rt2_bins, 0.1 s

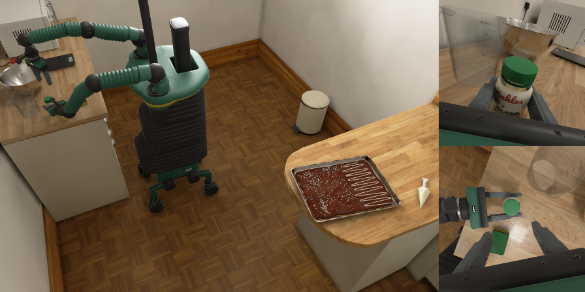R 656 -131 221, 0 0 -100, 66 -75 0, 73. L 690 -132 51, 48 -83 -29, -86 -50 0, 51. Base. Camera 281 1712 1383, -24 -63 -73, -93 36 0

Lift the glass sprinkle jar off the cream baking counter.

0 128 128 128 128 128 128 85 128 128 141 128 128 128 170 128 128 128
